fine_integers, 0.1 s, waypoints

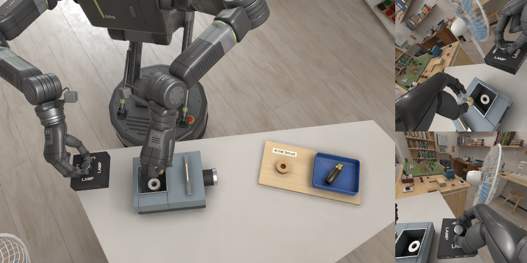R 665 62 189, 11 52 -85, 99 -13 6, 17, tips 15 29 124, 24 61 125, 6 60 125, -10 43 56, -22 42 51. L 629 250 196, -1 1 -100, -99 14 1, 18, tips 15 -30 124, 24 -63 125, 6 -63 125, -10 -44 56, -22 -42 51. Camera 969 454 1067, -45 -12 -88, -17 98 -4
66500,6166,18911,-20457,-18279,-6395,1679,1452,2885,12373,2374,6081,12526,641,6047,12541,-1040,4305,5576,-2195,4155,5072,62946,24979,19569,-20631,23683,135,1824,1518,-2983,12425,2396,-6302,12547,606,-6313,12514,-999,-4350,5563,-2194,-4187,5054

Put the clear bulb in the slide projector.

66553,6209,18947,-20534,-18240,-6286,266,1702,4398,11879,2220,5103,12171,681,5642,12421,-1061,4336,5556,-2123,4059,5132,63824,22471,17931,-20462,23878,62,328,1718,-4592,11893,2281,-5462,12326,539,-5479,12209,-1011,-4374,5550,-2156,-4189,5047
